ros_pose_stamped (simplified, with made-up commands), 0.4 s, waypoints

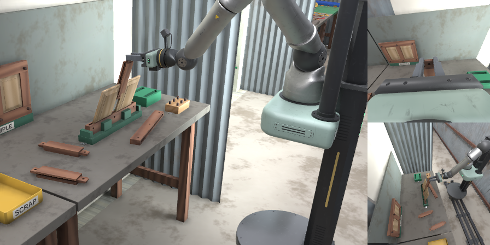R 627 246 306, 99 1 -12, 1 -100 0, 23. Base. Camera -182 1503 690, 39 -83 -39, -89 -44 6
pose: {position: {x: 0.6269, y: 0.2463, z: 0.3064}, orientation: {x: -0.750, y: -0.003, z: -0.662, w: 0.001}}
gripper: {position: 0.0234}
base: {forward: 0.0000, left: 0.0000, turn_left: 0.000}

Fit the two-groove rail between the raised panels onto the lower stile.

pose: {position: {x: 0.6940, y: 0.2461, z: 0.2664}, orientation: {x: -0.824, y: 0.002, z: -0.566, w: -0.002}}
gripper: {position: 0.0011}
base: {forward: 0.0000, left: 0.0002, turn_left: 0.000}
